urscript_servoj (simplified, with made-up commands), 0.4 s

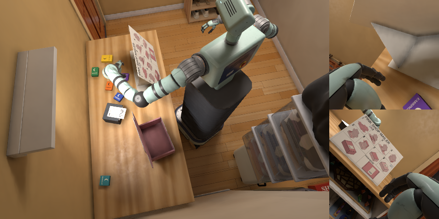R joints -6 53 -7 128 99 -61 -20, 329 -207 171, 17 31 -94, 46 82 35, 39, tips 13 14 104, 18 65 105, 3 65 105. L joints 13 61 -8 77 117 -69 -37, 458 456 126, 9 -9 -99, -75 65 -13, 77, tips 13 5 105, 18 -84 105, 4 -84 105. Torso joints 388. Base. Camera -366 658 1300, 32 -21 -93, -60 -80 -2
right: servoj([-0.1008, 0.9207, -0.1273, 2.2263, 1.7327, -1.0564, -0.3573])
right: rq_move(131)
right: set_thumb([0.013, 0.014, 0.104])
right: set_index([0.018, 0.065, 0.105])
right: set_middle([0.003, 0.065, 0.105])
left: servoj([0.2267, 1.0705, -0.1442, 1.3362, 2.0410, -1.2095, -0.6448])
left: rq_move(11)
left: set_thumb([0.013, 0.005, 0.105])
left: set_index([0.018, -0.084, 0.105])
left: set_middle([0.004, -0.084, 0.105])
set_torso([0.388])
set_base([0.000, 0.000, 0.0000])

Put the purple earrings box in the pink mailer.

left: servoj([0.2353, 1.0244, -0.1631, 1.2934, 2.0002, -1.1852, -0.6830])
left: rq_move(10)
left: set_thumb([0.013, 0.006, 0.104])
set_base([0.000, 0.000, 0.0004])
